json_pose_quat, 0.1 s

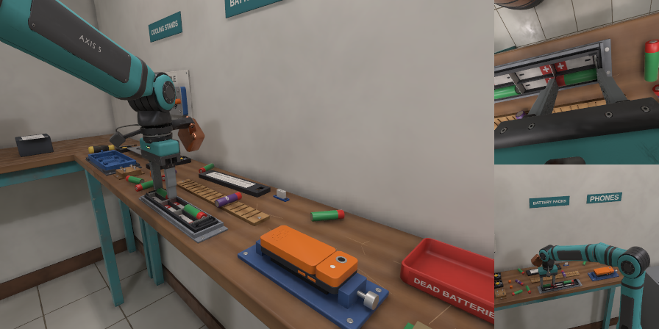R 481 389 33, 1 0 -100, -19 98 0, 64. Camera 343 -256 271, 48 83 -28, 86 -51 -4
{"arm": {"position": [0.481, 0.389, 0.033], "rotation": [0.003, -0.096, 0.995, 0.002], "gripper": 0.064}}

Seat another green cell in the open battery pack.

{"arm": {"position": [0.481, 0.389, 0.030], "rotation": [0.001, -0.095, 0.995, -0.001], "gripper": 0.054}}
